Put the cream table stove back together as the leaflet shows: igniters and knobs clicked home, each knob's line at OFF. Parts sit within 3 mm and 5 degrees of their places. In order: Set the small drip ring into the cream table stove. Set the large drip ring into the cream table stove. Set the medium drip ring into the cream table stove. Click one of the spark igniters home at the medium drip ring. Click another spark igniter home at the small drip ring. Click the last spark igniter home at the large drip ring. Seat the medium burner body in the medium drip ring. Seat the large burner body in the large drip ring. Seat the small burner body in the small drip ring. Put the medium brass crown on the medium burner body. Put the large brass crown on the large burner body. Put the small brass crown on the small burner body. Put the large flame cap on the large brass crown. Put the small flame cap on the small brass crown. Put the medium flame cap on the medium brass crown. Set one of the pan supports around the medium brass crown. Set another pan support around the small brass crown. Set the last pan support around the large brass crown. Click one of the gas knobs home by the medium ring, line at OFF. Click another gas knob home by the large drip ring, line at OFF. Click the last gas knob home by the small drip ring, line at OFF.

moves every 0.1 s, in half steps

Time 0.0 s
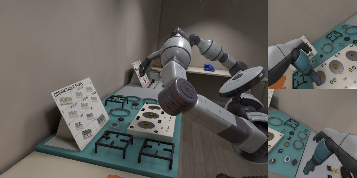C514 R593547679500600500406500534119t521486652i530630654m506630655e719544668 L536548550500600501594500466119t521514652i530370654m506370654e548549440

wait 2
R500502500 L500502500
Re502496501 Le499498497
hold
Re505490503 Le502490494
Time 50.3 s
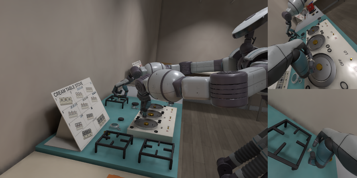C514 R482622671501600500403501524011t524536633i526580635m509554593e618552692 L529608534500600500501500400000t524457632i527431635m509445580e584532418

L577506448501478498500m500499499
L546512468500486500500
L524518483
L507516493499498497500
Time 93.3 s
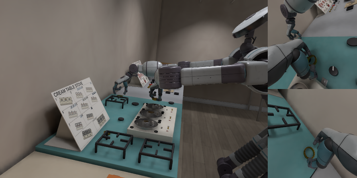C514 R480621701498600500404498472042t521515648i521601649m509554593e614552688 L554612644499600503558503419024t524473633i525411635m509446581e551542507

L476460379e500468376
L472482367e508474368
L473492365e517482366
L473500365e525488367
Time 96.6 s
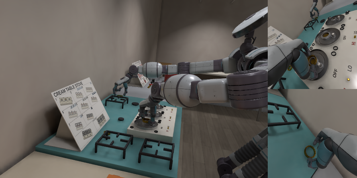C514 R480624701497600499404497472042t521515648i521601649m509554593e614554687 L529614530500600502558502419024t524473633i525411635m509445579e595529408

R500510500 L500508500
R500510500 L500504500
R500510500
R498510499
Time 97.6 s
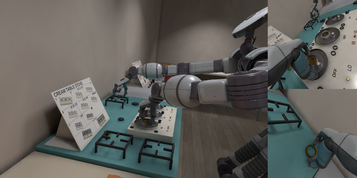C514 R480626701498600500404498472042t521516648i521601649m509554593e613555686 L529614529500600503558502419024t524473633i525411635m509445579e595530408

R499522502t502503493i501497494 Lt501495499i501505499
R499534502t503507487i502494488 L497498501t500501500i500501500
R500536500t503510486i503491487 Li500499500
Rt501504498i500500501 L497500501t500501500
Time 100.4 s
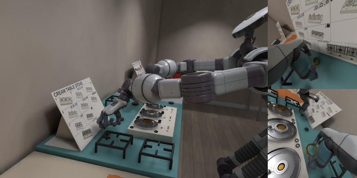C514 R522608608498600499420498440032t523522639i523594641m509555579e628548701 L478622516500600499574501568027t524475633i525409635m508445593e566540444

R556498379498486499500e466510472 L489516495499488502500
R556500379498484499500e462512467 L498506499499496502500
R556500383500486500500e460514463
R550498391500488500500e461514461
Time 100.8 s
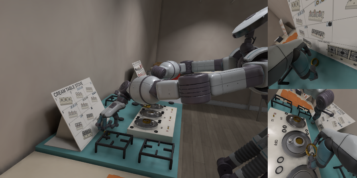C514 R533607583498600499427498432032t523522639i523594641m509555579e620550694 L476624515499600499570502572027t524475633i525409635m508445593e565541446

R541502412498490499500e466512465
R529504437498492499500
R515508467
R506514487
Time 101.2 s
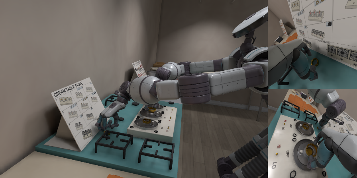C514 R539608569499600498430498428032t523522639i523594641m509555579e615553688 L476624515499600498570502572027t524475633i525409635m508445593e565541446

hold
hold
R500500500
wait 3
R499502502 L499504502
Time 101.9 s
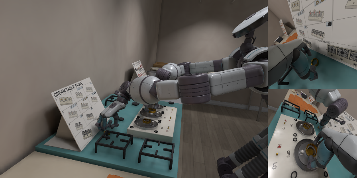C514 R539609569499600498430498428032t523522639i523594641m509555579e615554688 L476624515499600498570502572027t524475633i525409635m508445593e565541446

R496504502 L499508502
R496506502 L497510501
R497508501501498498500 L497510501
R500508500 L500510500
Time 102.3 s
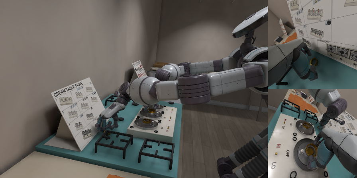C514 R539611570499600498431498428032t523522639i523594641m509555579e615554688 L476626515499600498570502572027t524475633i525409635m508445593e564542447

R500508500500500500500 L500512500503500499500
R500508500 L500510500
R500508500 L500510500500500500500
R500506500 L499510502
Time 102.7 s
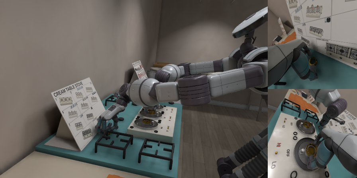C514 R539612569499600498431498428032t523522639i523594641m509555579e615555688 L476628515499600499570501572027t524475633i525409635m508445593e565543447

L500512500
L500510500
R500504500 L500510500
L500508500
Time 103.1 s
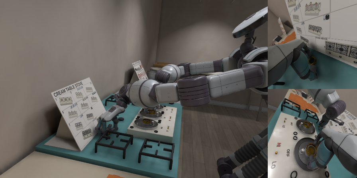C514 R539612569499600498431498428032t523522639i523594640m509555579e615555688 L476630515499600499570501572027t524475633i525409635m508445593e564544448

L500506500
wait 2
R500502500t500505499i500495499 L500506500t500496500i500503500
R500500500t501500500i500499500 L500510500t500493500i500507500
Rt500499501i500500501 L500512500t500490500i501510501
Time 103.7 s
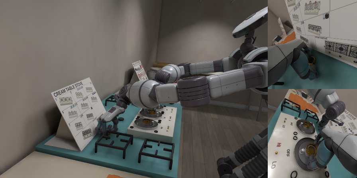C514 R539612569499600498431498428033t523521639i523595640m509555579e615555688 L476631515499600499570502572023t524472633i525411634m508445593e564544448

Rt500500502i500500502 Lt500499500i500501500
Rt499499503i499501503 Lt501498499i500502499m500500497
Rt498499504i499501504 Lt501495498i501504498m500501496
R497498501t498498506i499502506 Lt501494499i501506499
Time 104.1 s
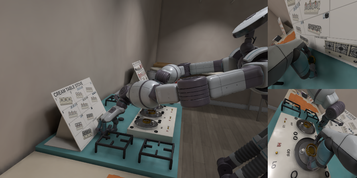C514 R539612569499600498431498428036t522519642i523596644m509555579e615555688 L476631515499600499570502572019t524469632i526415633m508446590e565545448

R497490501t499499504 L500506500t501492499i501507499m500500496
R498478499t500499502i499501502m500499505 L500494500i501508499m500500496
R499470502t501498502i500502501m500500507 L502478501t501492499m500500496e501486496
R497464512t500497503i499503502m500500507 L508446510500506500500i501508498m500500496e501470488
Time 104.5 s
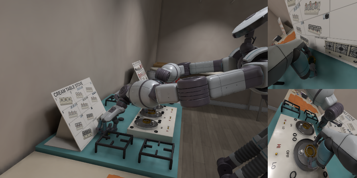C514 R538609569499600498431498428038t521518647i522598648m509554583e615553688 L476630515499600499570501572017t524468633i526415635m508446586e565544448

R494462527500498500500i500503502m500500508 L517418524500514500500e502458482
R485472553500496500500t500498501m500500507 L537406552500530500500t500491497i501509497m500500496e506456477
R476486581500494500500 L557412576500542500500e509460477
R469500605500494500500m500500503 L573436596501554498500m500499497e507470483
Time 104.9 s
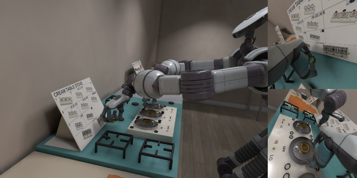C514 R536603579499600499432498426043t521515649i522601650m509554592e619549693 L483613524498600499582502557017t524468633i525416635m508446581e566535443

R464502616498494499500 L579460607501562498500e504480491
R462502622500494500500 L583482613501566498500e500490500
R462498622500492500500 L585494614501566498500t501492497m500499499e498496503
R465498622500492500500 L587500613501566498500e494498508
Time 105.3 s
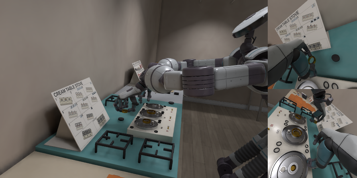C514 R529603603499600498436498423043t522515649i522602650m509554593e628547701 L500607546498600499598502517017t524468633i525416635m508445580e566532443

R464500623500492500500 L586502612501566498500e490502518
R462506622500494500500 L585500614503566499500e488500521
R462514622500494500500 L585502616504566498500e485500529
R464536620501492498500 L585502614502566497500e481500538
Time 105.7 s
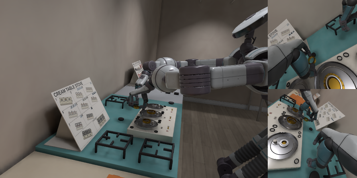C514 R522604628499600498440497420043t522515649i522602650m509554593e634547705 L518607569498600500596502472018t524468633i525416635m508444579e563532447

R465550619 L585500614501566498500e479498541
R469566602500494500500 L585502614501566498500e476498549
R475566582502496501500 L583498615504566498500e475494558
R485552550502496501500 L581498611504564498500e474490562
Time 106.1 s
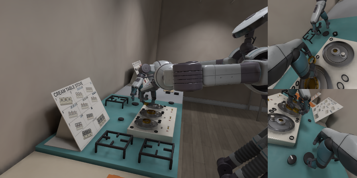C514 R516616649499600497444497417043t522515649i522601650m509554593e635552704 L535607591498600501574502432018t524468633i525416635m508444579e558531458

R494532527 L577500604504560498500
R497514508 L562508583501548498500
L543514561501534498500
L523520533501518498500
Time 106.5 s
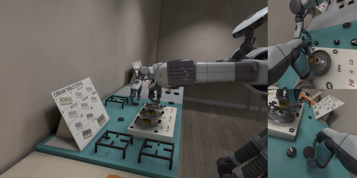C514 R515620653499600498444497417043t522515649i522601650m509554593e635554704 L548608608499600501547502412018t524468633i525416635m508444579e554531470

L508520513503508499500
L502514501
hold
L500500500501500498500
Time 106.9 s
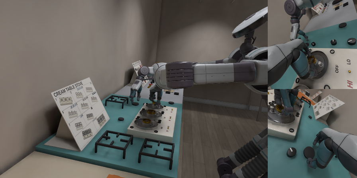C514 R515620653499600498444498417043t522515649i522601650m509554593e635554704 L549611610499600502543502410018t524468633i525416635m508444579e554533471

hold
hold
hold
L500500500e499494502
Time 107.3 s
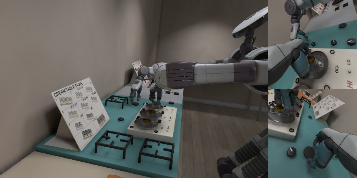C514 R515620653499600498444498417043t522515649i522601650m509554593e635554704 L549611610500600503543502410017t524468633i525416635m508444579e554533471

R502504501 L502504501e499496502
R501508503 L502508501
R501512503 L500510500
R500514500 L500510500
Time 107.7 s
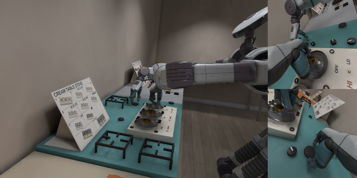C514 R515622653499600498444498417043t522515649i522601650m509554593e635555703 L550612610500600503543502410018t524468633i525416635m508444579e554533471

R500512500 L500510500
R498512499 L500510500
R498510499 L500508500
R501512498 L500510500
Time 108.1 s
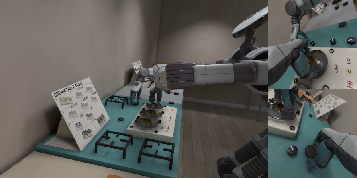C514 R515625653499600498444498417043t522515649i522601650m509554593e634556703 L550613610500600503543502410017t524468632i525415635m508444579e554534472

R500512500
R500512500
hold
R500504500t499500500
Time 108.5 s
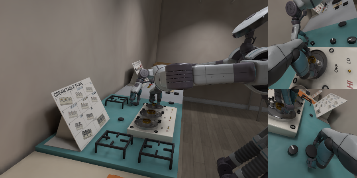C514 R515626653499600498444498417043t521514649i522601650m509554593e634557703 L550614610500600503543503410017t524468632i525416635m508444579e554534472

Rt498500500
R499504502500502500500
hold
R499504502500500500500
hold
R500512500t502504495i501497494 Lt501496499i501505498
